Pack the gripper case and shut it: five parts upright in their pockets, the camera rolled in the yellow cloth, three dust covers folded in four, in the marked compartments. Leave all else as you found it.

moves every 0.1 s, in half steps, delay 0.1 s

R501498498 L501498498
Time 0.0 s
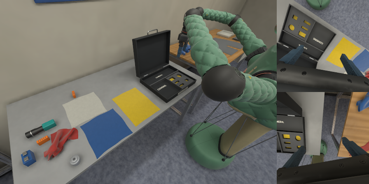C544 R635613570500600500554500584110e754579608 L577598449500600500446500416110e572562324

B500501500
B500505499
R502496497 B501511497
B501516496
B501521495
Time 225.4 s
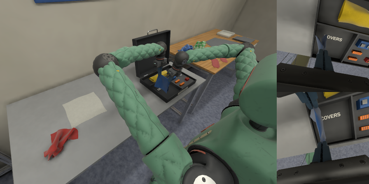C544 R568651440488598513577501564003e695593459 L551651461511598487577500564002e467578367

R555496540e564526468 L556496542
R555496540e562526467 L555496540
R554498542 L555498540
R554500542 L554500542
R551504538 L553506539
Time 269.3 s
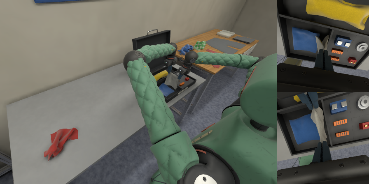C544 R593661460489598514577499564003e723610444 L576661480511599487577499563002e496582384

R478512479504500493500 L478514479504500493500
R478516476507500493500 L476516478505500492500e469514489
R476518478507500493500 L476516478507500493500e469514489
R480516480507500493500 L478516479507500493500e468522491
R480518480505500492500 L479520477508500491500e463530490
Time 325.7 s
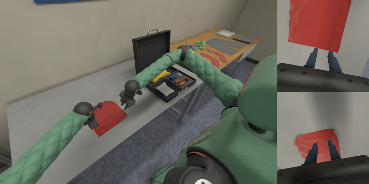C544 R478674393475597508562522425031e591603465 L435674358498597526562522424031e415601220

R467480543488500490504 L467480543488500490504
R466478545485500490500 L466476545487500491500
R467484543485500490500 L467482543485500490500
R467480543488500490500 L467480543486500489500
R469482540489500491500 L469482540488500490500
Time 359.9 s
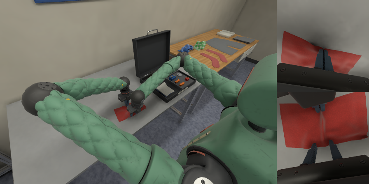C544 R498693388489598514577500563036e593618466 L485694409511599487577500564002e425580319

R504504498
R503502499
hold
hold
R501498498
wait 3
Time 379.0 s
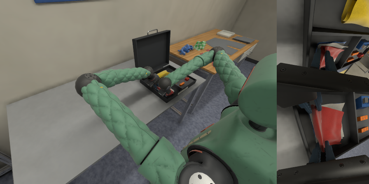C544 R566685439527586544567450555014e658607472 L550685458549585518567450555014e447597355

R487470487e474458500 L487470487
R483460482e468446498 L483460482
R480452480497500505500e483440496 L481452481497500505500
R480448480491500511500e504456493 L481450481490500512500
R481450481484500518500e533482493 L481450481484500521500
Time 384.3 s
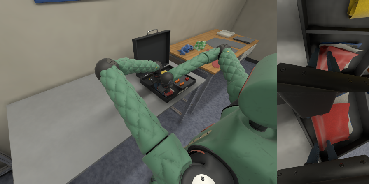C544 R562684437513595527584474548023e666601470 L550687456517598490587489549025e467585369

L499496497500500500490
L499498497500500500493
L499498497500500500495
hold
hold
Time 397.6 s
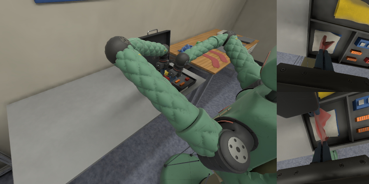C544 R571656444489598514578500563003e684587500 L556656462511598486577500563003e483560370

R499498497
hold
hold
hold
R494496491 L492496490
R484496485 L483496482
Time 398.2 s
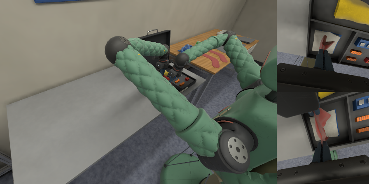C544 R571656444489598514578500563003e683587500 L556656462511598486577500563003e483560369

R468494472 L470494473
R457492463 L459492464
R450492456 L449492457
R448492455e424492496 L448492455
R448494455500498500500e422494495 L450492456
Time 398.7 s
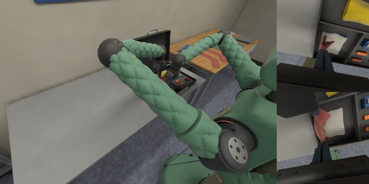C544 R562655437489598514578500563003e670585500 L548656455511598487577500563003e477560361

R449494457e426494492 L452492457500498500500
R451498458 L452498457
R455502459 L454502461
R457504460 L456504462e475510462
R459508464 L457508463
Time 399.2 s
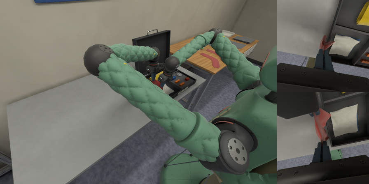C544 R549655427490599514577499563003e651582497 L535655444511598487577500564003e468560348

R466514468 L466514468
R471524474 L474524474
R485532486 L487530487
R501534498 L499534497
R515528510498500503500 L515528510
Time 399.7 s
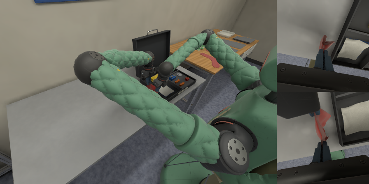C544 R541661420490599514577499563003e638585495 L526661437511598487577500564003e464563340

R523518515 L524520518499500502500
R530510520498500503500e542514513 L531510522498500503500
R531504522498500503500 L531502522499500504500
R532500524498500503500 L531498522499500504500
R532500521 L531498522498500503500e525502550
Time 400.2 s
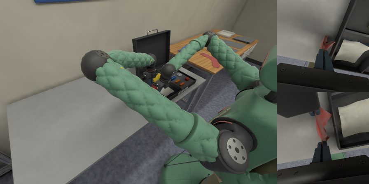C544 R547666425487598512577503563003e649589498 L532666442509599486577502564003e468564350

R531498522498500503500 L531500522e525506550
R530498524 L531498522498500503500
R531500522498500503500 L531500522
R529500521498500503500 L531498522498500503500
R529502521495500504500 L529502521497500505500
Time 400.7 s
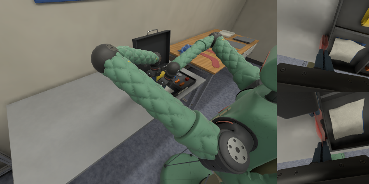C544 R555667431484598510577506563003e663592501 L540667449507598483577506564003e474563360

R527504520495500504500 L529502521497500505500
R527506520496500507500 L527506520496500507500
R526506519495500508500 L526506519493500507500
R526508519492500509500 L527508517492500509500
R526508519492500509500e569522500 L526508519493500510500
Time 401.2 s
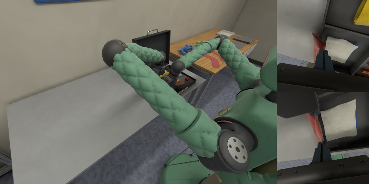C544 R562668437479598505577513563003e680597502 L548668455501598478576514563003e483563372

R526508519493500510500 L526510519493500510500
R525508516493500510500 L526508519493500510500e544510553
R525510516492500509500 L527510517492500509500e544512553
R524512518492500509500 L524512518492500509500e544518553
R522514517492500509500 L522516517492500509500e542522549
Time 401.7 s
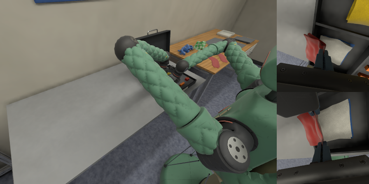C544 R569671442471596499575523562003e694601501 L554671460493596472575524562003e492563382

R519514515493500510500 L519514515493500510500
R515510510495500508500 L515510510496500507500
R511506505497500505500 L509504504497500505500
L503500499
R499498497
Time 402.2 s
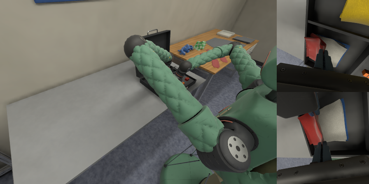C544 R574675447464593493573532560003e707606498 L559675464486593466573533560003e501565390

hold
R499498497
hold
R503498499499500502500 L503498499
R504500501498500503500 L506500502499500502500
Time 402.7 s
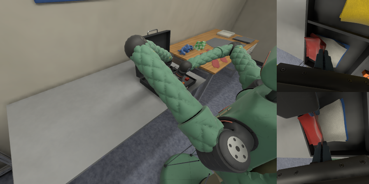C544 R573675447464593494573532560003e708607498 L559675464486593466573533560003e501565390

R509502504497500505500 L508502505498500503500
R513504509497500505500 L513504509497500505500
R515506510495500504500 L515506510496500507500
R515506510494500506500 L517506511496500507500
R515506510496500507500 L515506510496500507500
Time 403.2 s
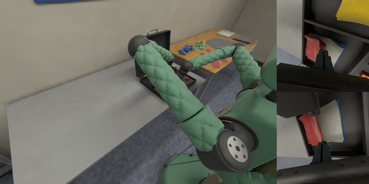C544 R577677449461592490572537559003e716610496 L562677467482591463571537559003e507567396

R515506510496500507500 L515506510497500505500
R515508510496500507500 L515506510494500506500
R515508510496500507500 L515508510494500506500
R515508510494500506500 L515508510496500507500
R515508510494500506500 L514508507496500507500
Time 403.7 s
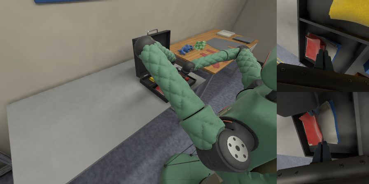C544 R580679452456589487570543557003e724612493 L566679470478589459569543558003e513569400

R515508510496500507500 L515508510496500507500
R513510509496500507500 L515510510496500507500
R513510509497500505500 L513510509497500505500
R512512508498500503500 L510512507
R507510504 L507510504
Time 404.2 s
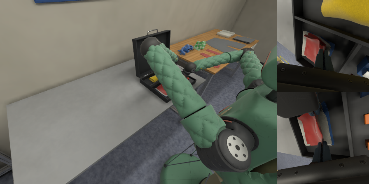C544 R584682455451586483567549555003e732615489 L570682473474586456567549556003e521572406

R504506501 L504506501
hold
hold
L501496498
hold
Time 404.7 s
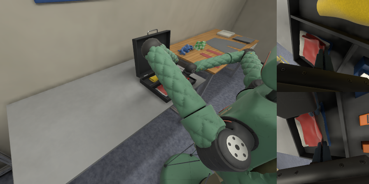C544 R585684456451585483567550555003e734616488 L571684474473586456567549556003e522574407

hold
hold
R501494498500500500519 L501494498499500502519
R504492501 L503492499
L503494499500500500500
L501496498
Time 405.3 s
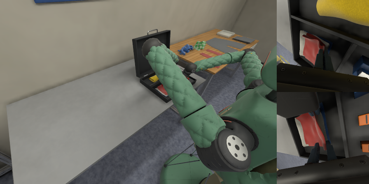C544 R586683457451585482567550555022e735615488 L572684474473585455566550555021e523574407

hold
R498498499
R502496501 L503496499
R508494503 L508494503
R514492507 L513490509
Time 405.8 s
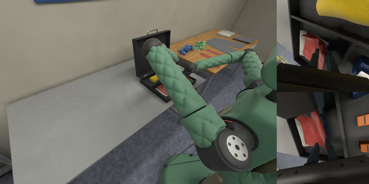C544 R586683458451585482567550555022e736615487 L572683475473585455567550555022e523574408

R518488512501500498500 L518488512
R519482515e515490491 L521482516501500498500
R518478512502500497500 L520478513502500497500
R517472511503500495500 L517472511505500496500
R515468510504500493500 L513468509506500494500
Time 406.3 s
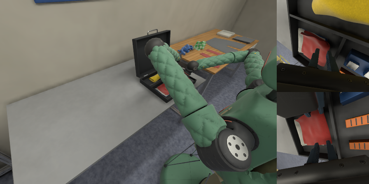C544 R591680461452586483567549555022e740613485 L576680478474586456567549556022e526574409

R512458508508500491500 L512458508508500491500
R508450505510500488500 L508450505510500488500
R506446502511500486500 L508444503511500486500
R505444503511500486500 L506444502513500484500
R505446503511500486500 L508446503511500486500e484488487
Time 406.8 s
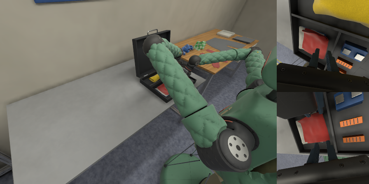C544 R594670463460591489571539558022e740609485 L579670481482591463571539559022e522568405

R506450502511500486500 L505450503510500488500e486490489
R504460501509498489500 L506460502508500491500e490498493
R504474501506500494500 L503474499505500492500e494504498
R501488498502500497500 L503488499e501512506
hold
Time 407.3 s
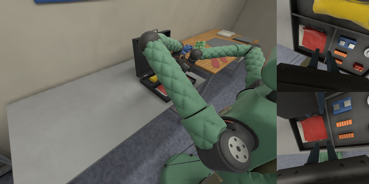C544 R595659465469595497574527561022e736605487 L581659482491595471574526562022e517563400

R499498497
hold
R502496497 L499496494
R507492500501500498500 L497490498503504499500
R515486503504500498505e512492493 L493480500506510499500
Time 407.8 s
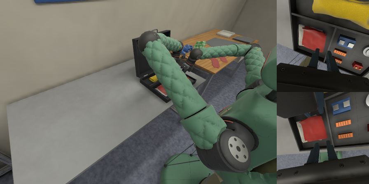C544 R596659465469595497575526562022e736604487 L581659482492595471575525561022e516563400

R529478507505500496500 L486466503509518497500
R541470510506500494509 L482456505515526495503
R549466513505500492500 L480448509518532495500
R551464514505500492504 L479446510516534494500
R553464518505500492500 L476446511516534494500
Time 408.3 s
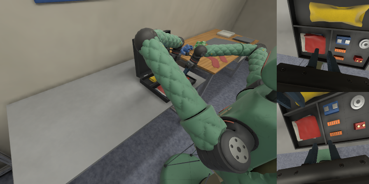C544 R607652468475597502576519563035e745603482 L576648484490598485589515544025e510558393

R553466518507500493504 L479446510518532495500
R553468518508500491500 L477444509518532495500
R556470517507500490500 L480442509518534495503
R556474520504502491500 L479446510516534494500
R558478521502506494504 L479446510516534494500
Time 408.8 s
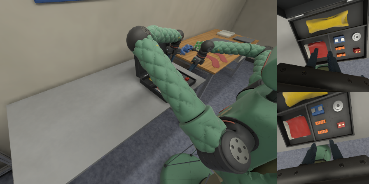C544 R619645473481598507577510563039e753604476 L571635488493600501598507520028e503554386

R558482521501508496500 L480446513516534494500
R558484521499508494500 L481444514519534493500
R560488522497508493500 L480446516519534493500
R558490521499508494504 L479448517518532495503e479512489
R560492522498508496500 L475438524516534498500
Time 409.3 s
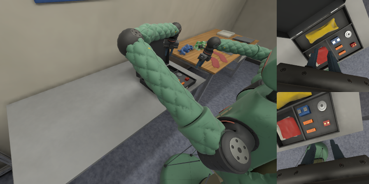C544 R635642479486599507581508558047e765608467 L566622492501598517599500489028e494555379

R560492522498510496500 L471428529516534501500
R560494522496510495500 L469424537514534504500
R560492522499508494504 L463422543513534506500
R557492523499508494500 L464420548513534506500
R555492522498508496500 L464424548514534507500
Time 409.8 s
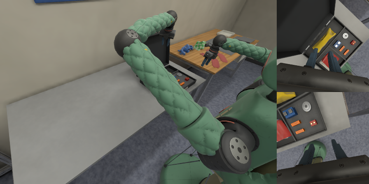C544 R651640486490599506586506551051e775612456 L558604502506596528591506459031e491555376

R558492521498508496500e524516470 L463424550514534507500
R559492519498508496503e519520474 L464426551514534507503e525508528
R558492521497510493500 L462430554514534507500
R559492524499510494500 L461436556514532507500
R560494522498508496500 L460458555511524505500
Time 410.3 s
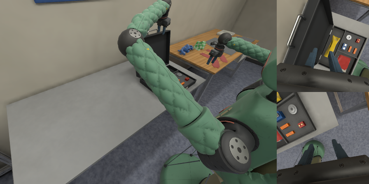C544 R668639493495600503590503543054e783617446 L547583518512592538572519433034e495556381

R558492521498508496504 L462474551508516503500
R560492522496508495500 L460486550505510503500
R558492521499508494500e508512484 L460494550505508503500
R556492520499508494500 L462500547505506503500
R550492518498508496500 L466500542506506502500
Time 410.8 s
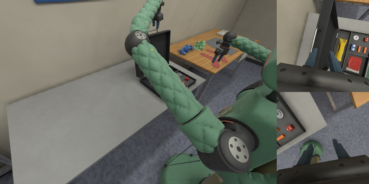C544 R682638499498600502593501537058e787620440 L538581532514590540564523427034e501560388

R539494513498506496500 L473498530
R524494506499504497503 L484498518503502502500
L491498506
hold
R499496497
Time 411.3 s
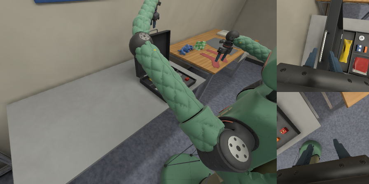C544 R689638502500600500594500533061e789622436 L533581538514590542561526425034e506563393

hold
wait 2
L501502498
L502508501500500500495
L504520505
L505528510500500500490
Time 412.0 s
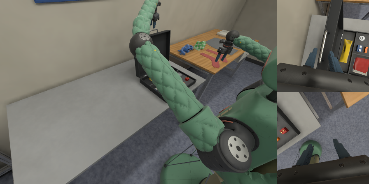C544 R689638502500600500594500533061e789622436 L533583539514590542562526426034e506564394

L506532513
L506532513
L505528510
L505524508
L502518504
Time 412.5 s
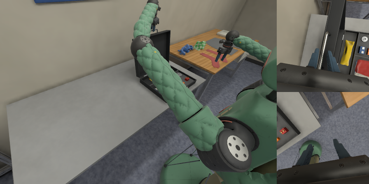C544 R689638502500600500594500533061e789622436 L535592543514590542561526425024e508569397

L502516504501500498497
L501512503
L502508501500500500500
hold
hold
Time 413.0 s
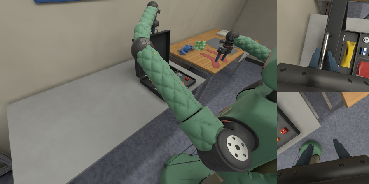C544 R689638502500600500594500533061e789622436 L535596545514590542562525425021e508571398

hold
hold
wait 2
L499496497500500500496
hold
L501496496500500500496
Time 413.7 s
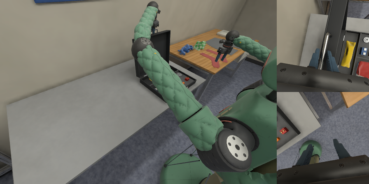C544 R689638502500600500594500533061e789622436 L535596545514590542562525425017e508571398

hold
L501498496500500500496
hold
L498496496502500501497
hold
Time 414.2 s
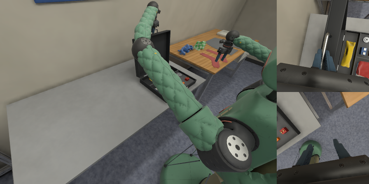C544 R689638502500600500594500533061e789622436 L536596545514590542562525425010e508571398

hold
L498496496501500498506
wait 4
L503496492
L506494487502500501500
L515490477
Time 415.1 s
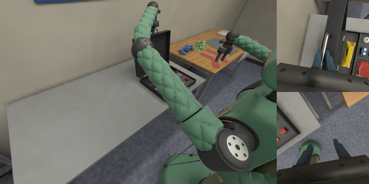C544 R689638502500600500594500533061e789622436 L536595545514589543561526426010e507570397

L522488466503500502500
L530484458505500503500
L534484451505500503500
L539486447505500503500e484478477
L540486445504500505500e489478481
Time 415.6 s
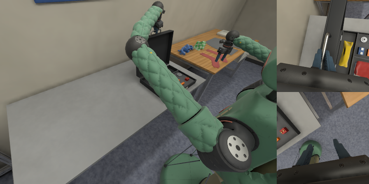C544 R689638502500600500594500533061e789622436 L544593535511588547561531427009e500565389

L542488444504500505500e489480481
L542490444504500505500
L542494444505500503500
L542496444505500503500
L539498447503500502500
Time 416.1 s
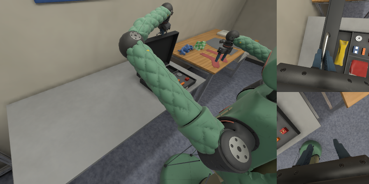C544 R689638502500600500594500533061e789622436 L555592522507586551559538429010e494558380

L540500445505500503500
L540502445504500505500
L540504445504500505500
L540506445505500503500
L539506447505500503500e501486491
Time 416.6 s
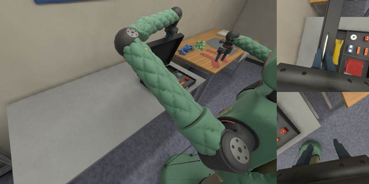C544 R689638502500600500594500533061e789622436 L565594510504584554558543430010e491554375

L537508447505500503500e504484493
L539512447505500503500e506486494
L538514446504500505500
L537516447504500505500
L537518447505500503500
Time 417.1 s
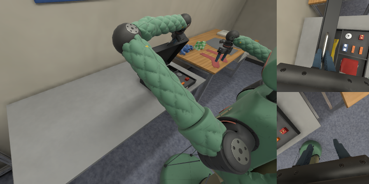C544 R689638502500600500594500533061e789622436 L575598497500581558556548433010e491548370

L536520449505502503500
L534522451505500503500
L533522452504500505500
L527520458504500505500e515492510
L522516466e512494510
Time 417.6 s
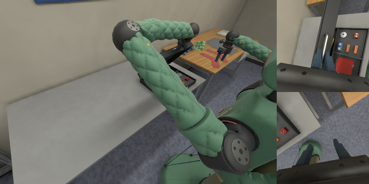C544 R689638502500600500594500533061e789622436 L585606485497578563554554435010e492545368

L514508475501500503500
L506502483501500503500
L503498488
hold
hold
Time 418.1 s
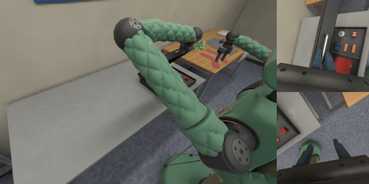C544 R689638502500600500594500533061e789621436 L587609482497577563553555436010e492544368

hold
L500494493
L503498488502500501500
L509504482
L514510475503500502500
L518516469502500504500
L523524465504500505500
